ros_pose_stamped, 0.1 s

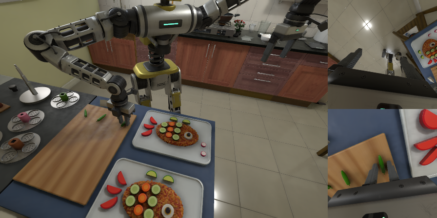R 283 -307 827, 0 0 -100, 74 67 0, 26. L 439 322 1122, 0 0 -100, 0 -100 0, 110. Base. Camera 776 -356 1357, -65 34 -68, 42 90 5
right_pose: {position: {x: 0.2825, y: -0.3067, z: 0.8265}, orientation: {x: 0.407, y: 0.914, z: 0.001, w: 0.001}}
right_gripper: {position: 0.0264}
left_pose: {position: {x: 0.4392, y: 0.3215, z: 1.1222}, orientation: {x: -1.000, y: 0.000, z: 0.000, w: 0.000}}
left_gripper: {position: 0.1100}
base: {forward: 0.0000, left: 0.0000, turn_left: 0.000}

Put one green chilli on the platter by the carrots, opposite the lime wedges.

right_pose: {position: {x: 0.2823, y: -0.3067, z: 0.8269}, orientation: {x: 0.407, y: 0.914, z: 0.001, w: 0.001}}
right_gripper: {position: 0.0061}
base: {forward: -0.0001, left: 0.0001, turn_left: 0.000}
